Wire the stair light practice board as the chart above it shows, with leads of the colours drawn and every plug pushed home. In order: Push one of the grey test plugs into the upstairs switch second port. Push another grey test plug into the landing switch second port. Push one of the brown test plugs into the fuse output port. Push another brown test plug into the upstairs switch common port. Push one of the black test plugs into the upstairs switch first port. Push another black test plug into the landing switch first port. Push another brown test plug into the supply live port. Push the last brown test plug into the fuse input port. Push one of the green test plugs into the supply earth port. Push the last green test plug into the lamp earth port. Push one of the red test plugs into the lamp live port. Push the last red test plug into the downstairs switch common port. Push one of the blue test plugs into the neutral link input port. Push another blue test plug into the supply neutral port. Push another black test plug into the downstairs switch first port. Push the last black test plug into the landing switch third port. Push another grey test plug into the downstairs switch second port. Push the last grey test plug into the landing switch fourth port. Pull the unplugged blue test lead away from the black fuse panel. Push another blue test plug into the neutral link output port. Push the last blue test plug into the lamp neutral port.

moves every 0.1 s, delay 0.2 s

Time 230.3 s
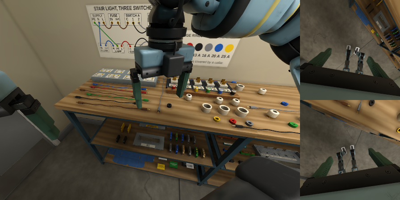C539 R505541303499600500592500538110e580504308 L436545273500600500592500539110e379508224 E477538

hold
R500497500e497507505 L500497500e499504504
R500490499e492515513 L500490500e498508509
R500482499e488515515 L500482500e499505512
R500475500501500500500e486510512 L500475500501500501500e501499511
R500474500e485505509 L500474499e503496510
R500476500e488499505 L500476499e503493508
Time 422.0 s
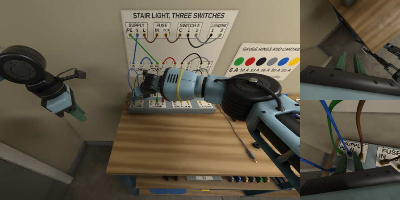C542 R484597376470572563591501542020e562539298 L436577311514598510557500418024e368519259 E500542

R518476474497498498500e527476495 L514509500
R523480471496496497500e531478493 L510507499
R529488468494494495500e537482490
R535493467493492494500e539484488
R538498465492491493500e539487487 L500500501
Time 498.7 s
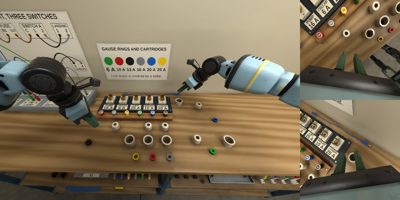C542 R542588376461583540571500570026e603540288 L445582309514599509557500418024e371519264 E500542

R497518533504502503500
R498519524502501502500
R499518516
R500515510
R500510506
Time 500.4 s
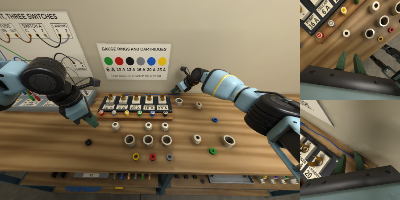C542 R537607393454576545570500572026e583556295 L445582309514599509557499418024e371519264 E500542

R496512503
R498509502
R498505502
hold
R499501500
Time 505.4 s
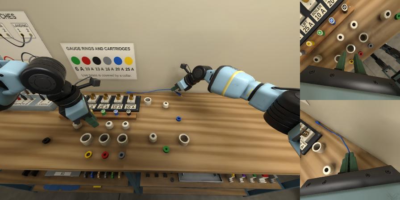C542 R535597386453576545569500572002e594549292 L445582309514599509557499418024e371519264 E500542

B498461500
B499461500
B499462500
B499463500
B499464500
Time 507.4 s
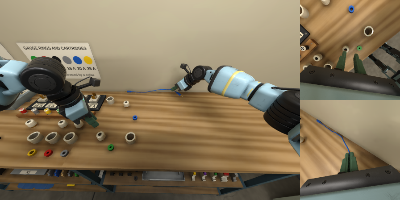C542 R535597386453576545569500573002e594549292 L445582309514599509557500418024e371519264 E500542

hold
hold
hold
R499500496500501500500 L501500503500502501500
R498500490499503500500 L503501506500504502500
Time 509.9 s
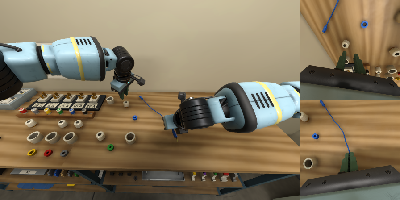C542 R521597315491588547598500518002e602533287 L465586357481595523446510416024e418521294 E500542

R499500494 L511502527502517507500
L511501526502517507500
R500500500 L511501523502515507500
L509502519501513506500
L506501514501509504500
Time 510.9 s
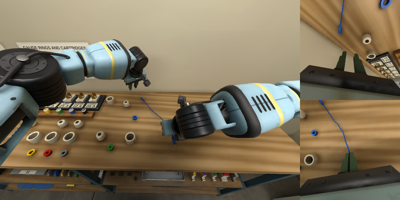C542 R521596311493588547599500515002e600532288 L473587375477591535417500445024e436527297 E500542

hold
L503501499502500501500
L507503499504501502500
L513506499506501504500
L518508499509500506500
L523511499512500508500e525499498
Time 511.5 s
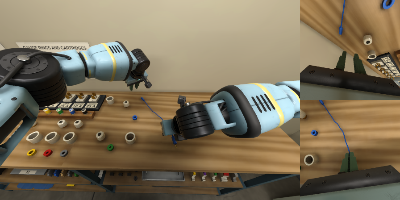C542 R521596311493588547599500515002e600532288 L475588375474588540416500445024e437527297 E500542

L525512499513501509500e530502498
L525515498513501508500
L521520498511501507500e522518499
L515520499508501505500e516523501
L510520499505500503500
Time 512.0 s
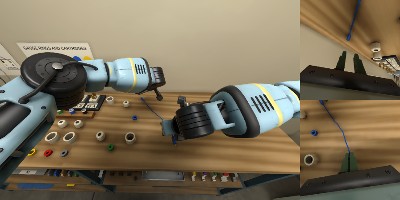C542 R521597312493588547599500515002e600533289 L488596374463572558416500446024e451531297 E500542

L505517500503500502500
L501512500
L500506500
hold
Le498504501
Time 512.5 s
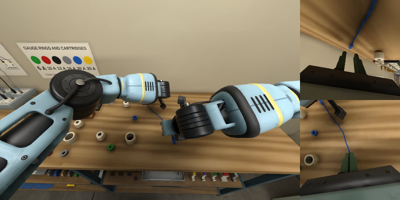C542 R521597312493588547599500515002e600533289 L491604374461568562415500447024e454538297 E500542

hold
L499501500
hold
hold
hold
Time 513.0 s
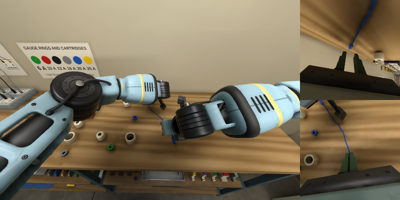C542 R521597312493588547599500515002e600533289 L491604374461568562415500447024e454539297 E500542

L498504502500500500496
L496509505500501500500
L494514509
L493516511500501500500
L493517511500502500500
L494513510e499518501
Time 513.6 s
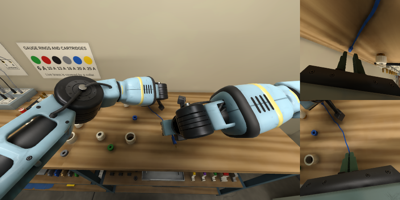C542 R521597312493588547599500515002e600533289 L488610377462568562415500448020e454544297 E500542

L495509508
L496506505
hold
hold
hold
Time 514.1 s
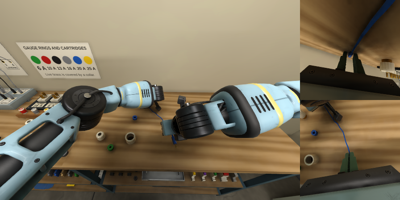C542 R521597312493588547599500515002e600533289 L486614381463568563414500449020e454549297 E500542

L500501500500500500481
hold
hold
hold
R500503500 L499500500
R499508500 L499497500
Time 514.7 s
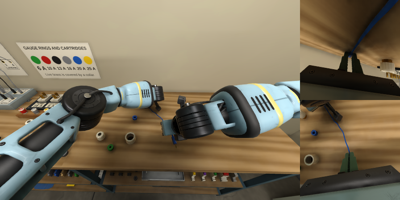C542 R521597312493588547599500515002e600533289 L486614381463568563414500449013e454549297 E500542

R499516500e498506502 L500493500498500499500
R500524500e497511503 L501490500496500498500
R500527500e498516503 L501488499494500496500
R500528499e498518503 L501489497491500494500
R500520500 L502486498488500493500
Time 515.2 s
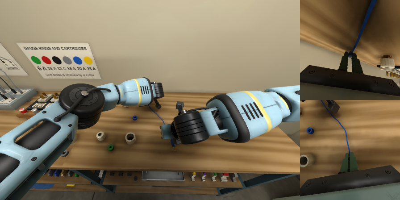C542 R520606311493588546599500515002e598538290 L486611380465573559414500449013e452547297 E500542

R501514499 L502492496485499492500
R500506500500500500521 L503491496485500491500
R500503500 L504491495485500490500
L503492495485500491500
L503493496487500492500
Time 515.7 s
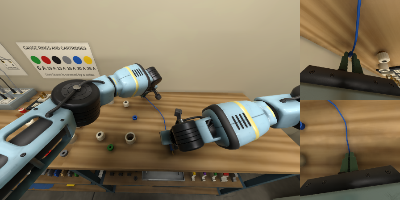C542 R520613312493588547599500515017e598542290 L487605378477590538414500448013e453544297 E500542

R500498500 L502494497490500494500
R500495500 L501496497494500496500
R500490500 L500498497497500498500
R500485500
R500484500
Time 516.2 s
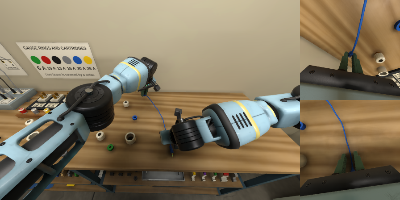C542 R520611312493588547599500515023e598541290 L488602376487596523414500449013e462545295 E500542

R500488500
R500493500
hold
hold
hold
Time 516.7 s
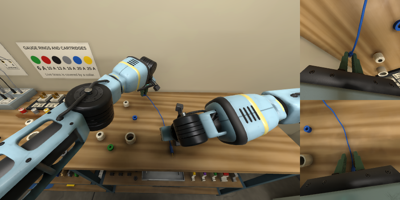C542 R520605311493588547599500515023e599538290 L488602376487596523414500448013e462545295 E500542

hold
R500500500498500500500
R500499500495500500500
R501498499492501499500e499493500
R501498498489501499500 Le510501497
R501497499486501498500
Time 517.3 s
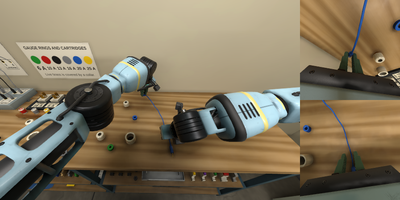C542 R520605311494591541599500514023e599537289 L488602376487596523414500448013e461545295 E500542

R502496498484501498500
R501497497482501498500 L500502500
R500496498482501498500
R501495498482501498500
R501495497482501498500
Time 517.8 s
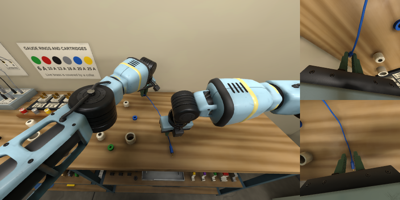C542 R521604310498599512599501512023e597535290 L488603377487596523414500448013e464546294 E500542

R501495497483501498500
R501495497483501498500
R501494497482501498500
R501494497482501498500
R501493498482501498500e488502505
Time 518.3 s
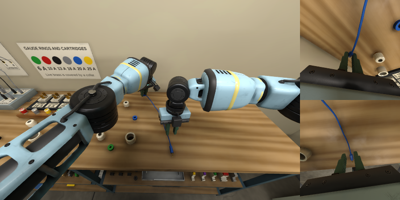C542 R522601309501598479600501510023e592538293 L488603377487596523414500448013e464546294 E500542

R500492498483501498500
R500492498483501498500
R501493498482501498500
R501494498482501498500
R501495498483501498500
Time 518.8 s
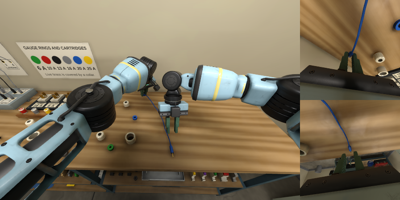C542 R522596307503585448600501508023e585540295 L488602377487596523414500448013e463546294 E500542

R500500498486501498500
R500507498488501499500
R501512499491501499500
R501515500495500499500
R500515500498500499500
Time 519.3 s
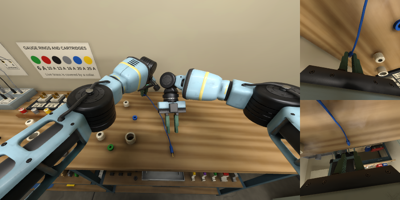C542 R522598307504570428600500506023e578547297 L488602377487596523414500448013e463546294 E500542

R500512499
R500507500
R500503500
hold
hold
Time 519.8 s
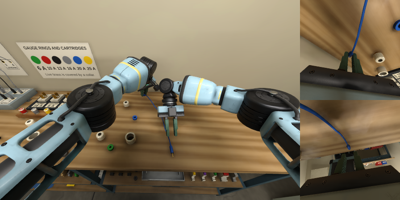C542 R522603307504568427600500506023e577550297 L488602377487596523414500448013e463546294 E500542

hold
R500504496500500500496
R500509492
R499515486e506504498
R499518482
R500518482
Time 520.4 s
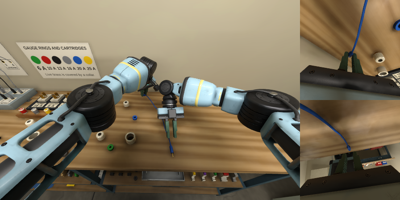C542 R522605304504568427600500506019e578552296 L488602377487596523414500448013e463546294 E500542

R501515484
R500510489500499501500
R500506493
R500503497500500500500
hold
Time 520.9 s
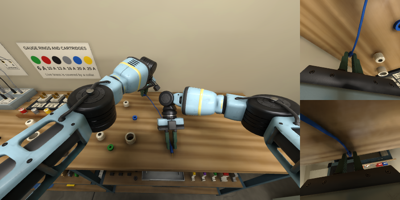C542 R522613296505568427600500507019e581555295 L488602377487596523414500448013e463546294 E500542

hold
R500501499500500500481
hold
hold
R501501500
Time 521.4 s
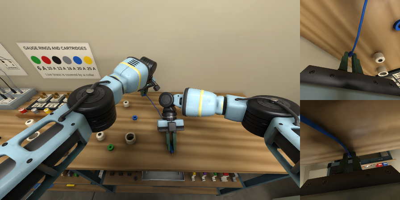C542 R522613296504568427600500506013e582555295 L488602377487596523414500448013e463546294 E500542

hold
R501498501
R501494502
R500487503
R500484503
R500486503
R500490502
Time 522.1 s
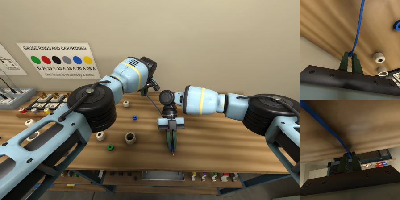C542 R522609297505568427600500506013e582553295 L488602377487596523414500448013e463546294 E500542

R499494501
hold
hold
hold
R500497500 L501496499
R499494500501500500500 L502491499499499499500
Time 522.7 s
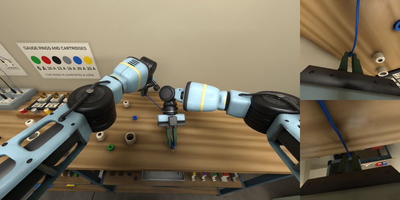C542 R522606297505568427600500506013e582552296 L488602377487596523414500448013e463546294 E500542

R499491501502500501500e503490500 L501487497499497498500
R500490502504499501500 L501486493500494496500e468484511
R500489503506499502500 L497486490500490494500e455481511
R500489503507498502500 L494489485499488492500
R503489504509498503500 L494492483500486491500
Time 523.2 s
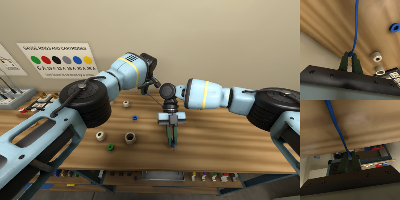C542 R521602298504571430600501507013e583547296 L489597375489597522418504443013e452540297 E500542

R504490504510498503500 L493493482500485490500
R505492505511497503500 L493494481499485490500
R505493505512497504500 L492494481499485490500
R505493506513497504500 L493494482500485490500
R505494506513497504500 L493494482500485490500e466493495
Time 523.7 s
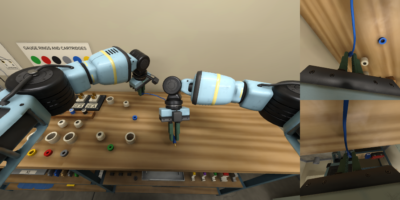C542 R523597300503583445599505512013e590541294 L485593366500598520438516424013e429535299 E500542

R505493506513497504500 L493494482499485490500
R505493506513497504500 L492494483499485490500
R505493506513497504500 L492494483499485491500
R505493506512497504500 L492494483500485491500
R505493505512497504500 L493494483500484490500
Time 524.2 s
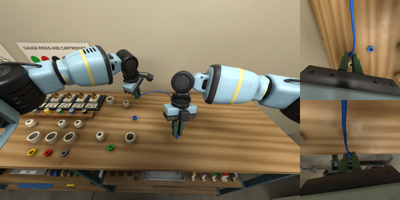C542 R526593303499594467598508519013e598537290 L481589356513597522465525410013e412533295 E500542

R505493506513497504500e514490491 L493494483500484490500
R505492506513497504500 L493494483499485490500
R505492506513497504500 L492494483499485490500
R505493506513497504500 L492494483500485491500
R505492506512497504500 L492494483500485491500e477498487
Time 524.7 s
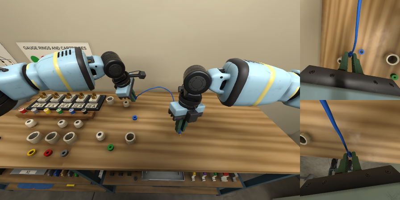C542 R529589306493599490596510527013e606533285 L477586347523593527498528404013e398533290 E500542

R505492506512497504500 L492494484500485490500e478496486
R505492506513497504500 L492494484500485490500e478501486
R505491506513497504500 L492494484500485490500e480501486
R505492505513497503500 L492495483499485490500e481502486
R504490506513497504500 L492492484499485490500
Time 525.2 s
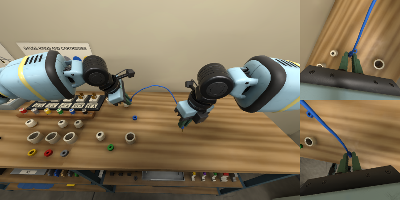C542 R532585310485598513593509535013e614531279 L473582338531588535530526408013e386533282 E500542

R505492505512497504500 L491495483499485491500
R505490506513497504500 L491493484500485491500
R505491506513497504500 L492494484500485491500
R505491505513497504500 L491494484500484490500
R504491505512497504500 L491494484500484490500
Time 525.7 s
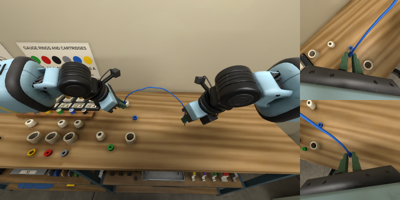C542 R534580313477591535591507542013e622532272 L468579329535583544558518420013e376534274 E500542

R504491505511498504500 L491494484500485490500
R504492505510498503500 L492494484500486491500
R503493504509498503500 L492494486500487492500
R502494503508498502500 L493495489500489493500
R502496502506499502500 L495497492499492495500
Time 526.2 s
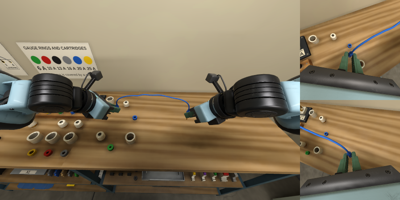C542 R536575315470580552588503547013e628535265 L464575320536576554580505440013e370537267 E500542

R502497502504499501500 L497498495499495497500
Re502498497 L499499498500497498500
hold
hold
hold
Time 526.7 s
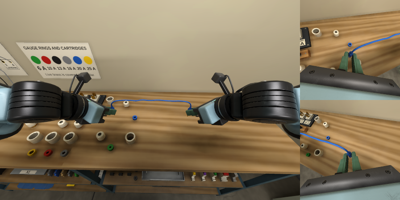C542 R537574316467575557587501549013e629535263 L462574317535574558586499449013e368537265 E500542

hold
B500501500
B500502500
B500504500
B500505500
B500507500
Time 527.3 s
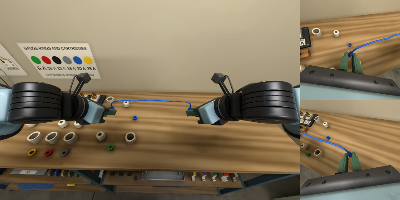C542 R537574316467575557587501549013e629535263 L462574317535574558586499449013e368537265 E500542

B500508500
B500509500
B501510500
B501512500
L499500500 B500513500
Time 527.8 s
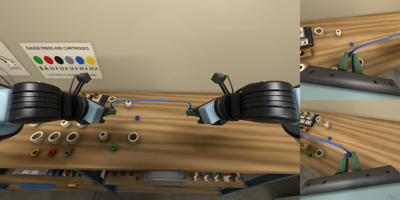C542 R537574316467575557587501549013e629535263 L462574317535574558586499449013e367537265 E500542

B500514500
B500516500
B501517499
B501518499
B500519500
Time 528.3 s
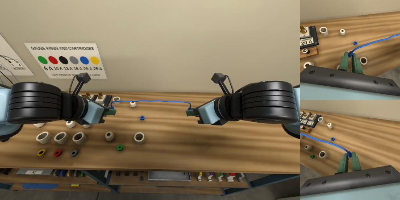C542 R537574316467575557587501549013e628535263 L462574317535574558586499449013e367537265 E500542

B500520500
L500500499 B501521500
B501523500
B500524500
B500525500
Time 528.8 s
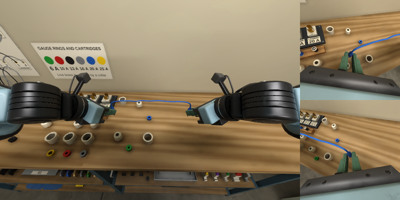C542 R537574316467575557587501549013e628535263 L462574317535574558586499449013e366537265 E500542

B501526500
B501527500
B501528499
B501529499
B501530500
